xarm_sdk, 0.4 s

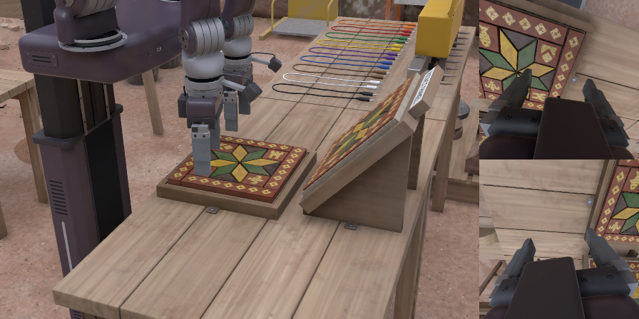R 323 -250 186, 0 0 -100, -26 96 0, 94. L 239 93 109, 0 -1 -100, -10 100 -1, 94. Base. Camera 791 -1192 711, -35 82 -45, 92 38 -3
right.set_servo_cartesian([323.3, -250.2, 186.3, -179.9, -0.3, -164.7])
right.set_gripper_position(850)
left.set_servo_cartesian([238.5, 93.1, 108.9, -179.3, 0.1, -174.5])
left.set_gripper_position(850)
base.move(0.0, 0.0, 0.0)

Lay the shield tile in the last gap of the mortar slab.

right.set_servo_cartesian([322.7, -249.8, 186.6, -179.9, -0.2, -164.7])
left.set_servo_cartesian([264.7, 139.5, 180.1, -179.7, 0.1, -166.5])
